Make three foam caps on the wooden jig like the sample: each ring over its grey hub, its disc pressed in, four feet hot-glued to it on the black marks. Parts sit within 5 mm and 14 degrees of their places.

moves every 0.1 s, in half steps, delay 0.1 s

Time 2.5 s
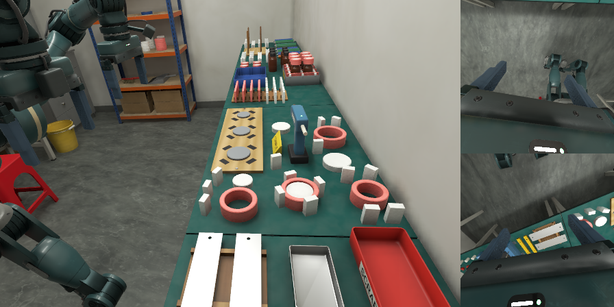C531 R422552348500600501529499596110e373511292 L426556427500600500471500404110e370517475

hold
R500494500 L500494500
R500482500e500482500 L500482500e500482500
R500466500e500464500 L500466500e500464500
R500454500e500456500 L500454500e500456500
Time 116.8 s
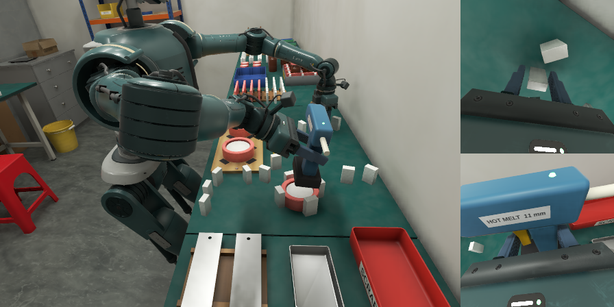C531 R544586380586550492491500400060e475531318 L578625489500600500513500401043e517547527

L500500500500500500496
hold
L500500500500500500496
hold
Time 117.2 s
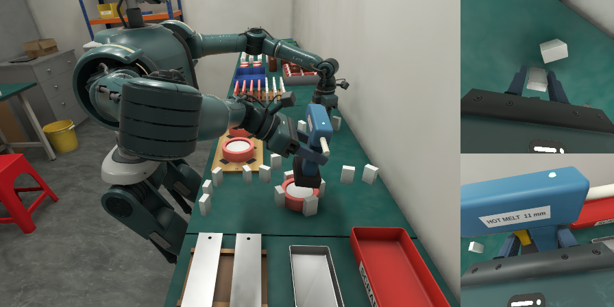C531 R544586380586550492491500400060e475531318 L578625489500600500513500401035e517548527

L500498500500500500496
hold
L500500500500500500496
hold
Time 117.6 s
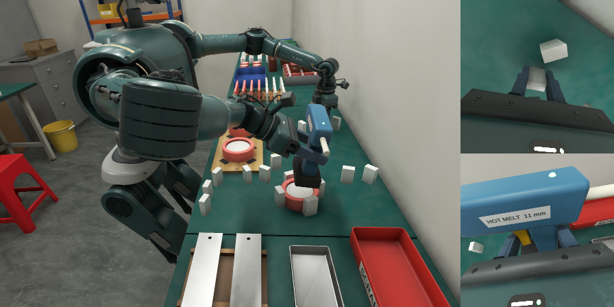C531 R544586380586550492491500400060e475531318 L578625489500600500513500401030e517547527

L499500502500500500496
hold
L500500500500500500496
hold
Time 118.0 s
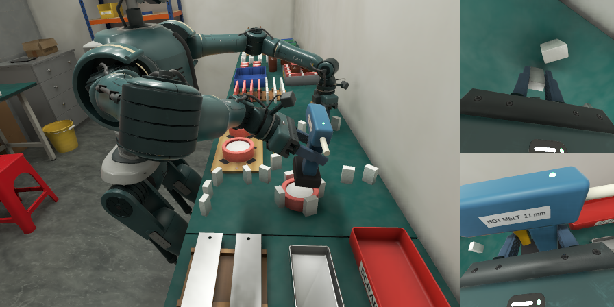C531 R544586380586550492491500400060e475531318 L578625489500600500513500401026e517547527

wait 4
L498502499
hold
hold
L498474499
L498442499
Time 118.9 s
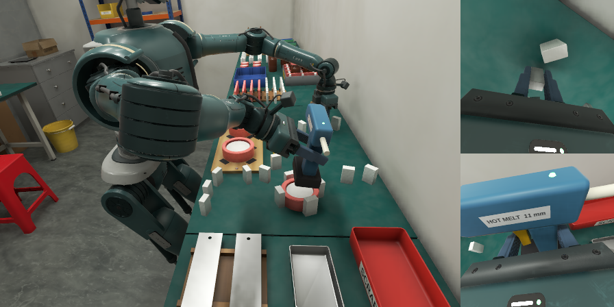C531 R544586380586550492491500400060e475531318 L578624489499600500513501401025e517546528

L496414493498496499500
L489402480498488499500
L475410458500472500500
L461426433499456502500
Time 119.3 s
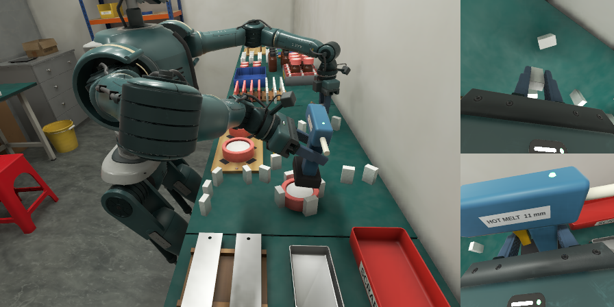C531 R544586381586550492491500400060e475531318 L576605486500600500520500402025e516537530

L452438418499448502500
L452442414499444502500e506460473
L450444413499442502500e508458463
L450444413499442502500
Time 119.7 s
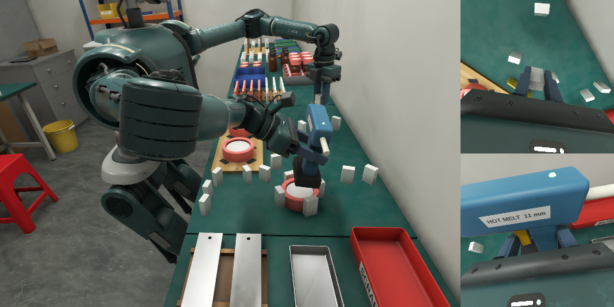C531 R544586381586550492491500400060e475530318 L566591468500600500557500418025e517528524

L451446416498442501500
L452444414498442501500
L450444413498442501500
L451446416499444502500
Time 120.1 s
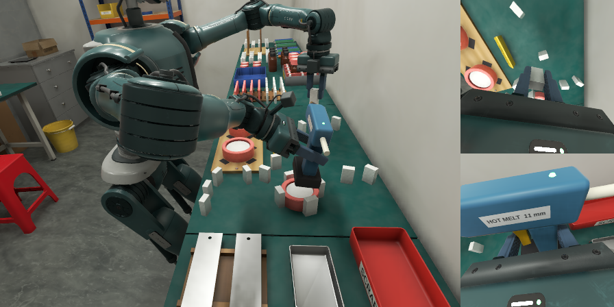C531 R544586381586550492491500400060e475530318 L555579449500600500587500450025e518520513

L456450419499450502500
L461458425499456502500e494466440
L471470432498468501500e495476443
L480482436498480499500e497488445
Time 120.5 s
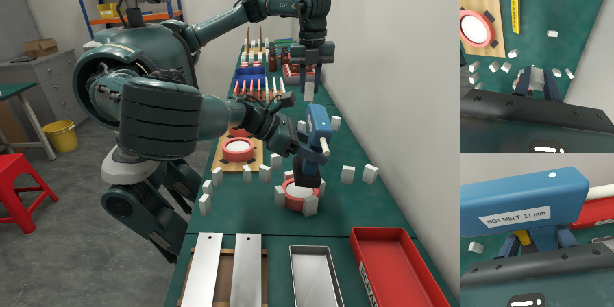C531 R544586380586550492491500400060e475530318 L546569431500600500599500484025e518514500

L488492447e498494449
L494498461500498500500
L498500479
hold
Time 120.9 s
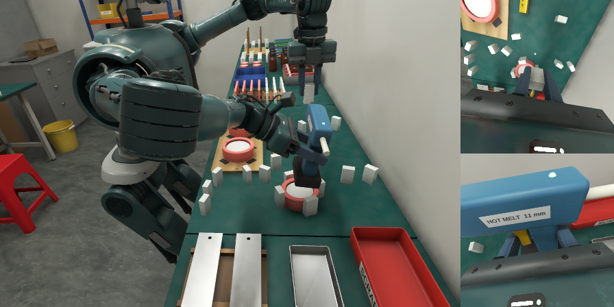C531 R544586380586550492491500400060e475530318 L544567421500600500600500491025e517513491

hold
hold
L500502484
L498504470
